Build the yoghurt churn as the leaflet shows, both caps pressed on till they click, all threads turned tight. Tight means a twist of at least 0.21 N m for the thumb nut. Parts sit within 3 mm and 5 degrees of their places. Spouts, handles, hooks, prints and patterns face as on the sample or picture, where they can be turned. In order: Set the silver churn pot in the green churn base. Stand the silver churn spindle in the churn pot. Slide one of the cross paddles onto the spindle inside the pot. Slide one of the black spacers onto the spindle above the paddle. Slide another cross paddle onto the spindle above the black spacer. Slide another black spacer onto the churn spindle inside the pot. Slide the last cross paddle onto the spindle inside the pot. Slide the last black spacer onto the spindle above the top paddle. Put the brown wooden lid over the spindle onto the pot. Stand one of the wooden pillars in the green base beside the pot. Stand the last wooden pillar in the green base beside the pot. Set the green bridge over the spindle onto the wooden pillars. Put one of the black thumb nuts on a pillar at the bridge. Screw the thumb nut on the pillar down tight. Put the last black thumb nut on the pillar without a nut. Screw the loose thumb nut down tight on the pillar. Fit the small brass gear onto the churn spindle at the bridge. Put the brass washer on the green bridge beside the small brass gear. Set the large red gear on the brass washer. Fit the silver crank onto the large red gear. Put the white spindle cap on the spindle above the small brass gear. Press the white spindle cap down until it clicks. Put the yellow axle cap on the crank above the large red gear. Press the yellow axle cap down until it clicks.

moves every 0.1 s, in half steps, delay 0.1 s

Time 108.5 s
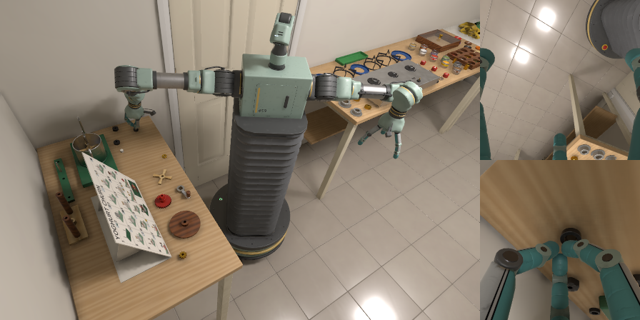C548 R381773552479597514453502412004t500490646i509505647m491505647e408666496 L661709475500600500400500496142t500582647i571459647m429459647e695682527

R499486498490500486500t500483487
R501484498487500481500t500485489
R501482498486500479500
R501484498486500477500t500498496i503502499
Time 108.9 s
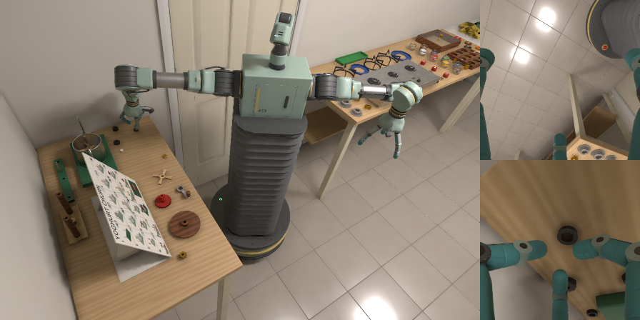C548 R381771551487599508454501411034t500475635i521512633m478513633e407666497 L661709475500600500400500496142t500582647i571459647m429459647e695682527

R502486499489500480500t500499498
R500488500490500484500t500499499
R502490499493500489500
R500492500494500493500
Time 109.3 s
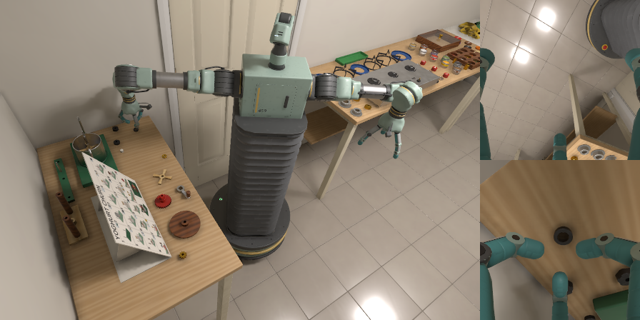C548 R381769550497600501454500411038t500473633i523513633m476514633e407667499 L661709475500600500400500496142t500582647i571459647m429459647e695682527

hold
hold
hold
hold
R504522499
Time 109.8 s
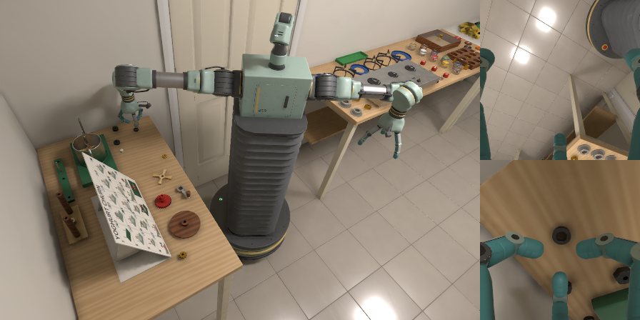C548 R381768550500600500454500411038t500473633i523514633m476514633e406667500 L661709475500600500400500496142t500582647i571459647m429459647e695682527

R506544498
R506562498
R502560499
R501546502
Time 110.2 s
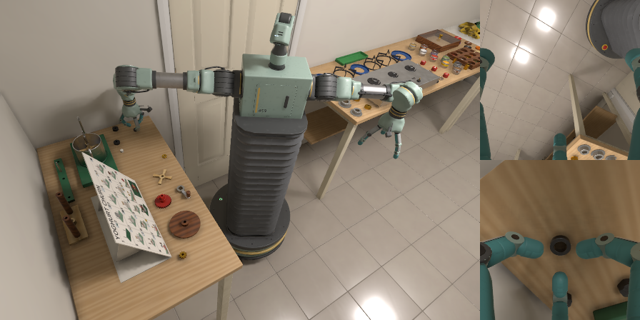C548 R382775550500600500454500411039t500473633i523514633m476514633e406669502 L661709475500600500400500496142t500582647i571459647m429459647e695682527

R500528500
R501514502
hold
hold
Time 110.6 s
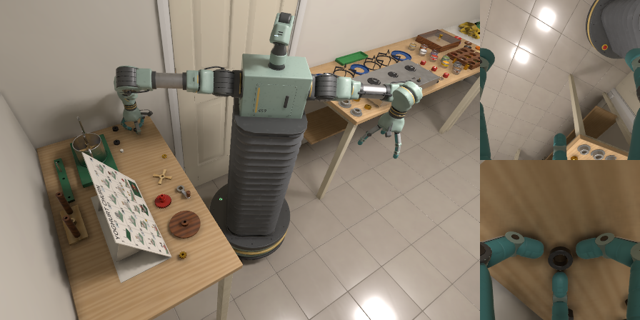C548 R382780550500600500454500411038t500473633i523514633m476514633e405672505 L661709475500600500400500496142t500582647i571459647m429459647e695682527

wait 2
Rt500506500i496497500m504497500
hold
Rm504497500
Rt500503500i496498500m505498500
